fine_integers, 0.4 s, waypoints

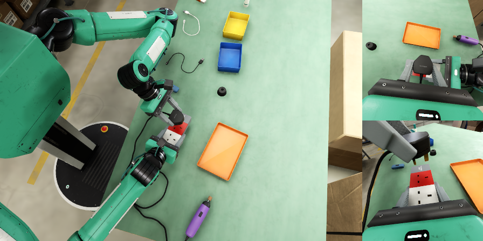R 511 179 60, 3 89 -45, 100 -4 0, 60. L 505 205 160, 58 -3 -81, -5 -100 1, 49. Camera 720 -88 905, -23 35 -91, 90 43 -6
51082,17928,6048,-15761,-15153,-9755,5984,50546,20519,15973,29728,-648,9514,4888

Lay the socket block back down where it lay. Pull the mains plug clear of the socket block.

50688,18016,1693,-15516,-14856,-10086,4986,50546,20508,15995,29728,-648,9516,3321
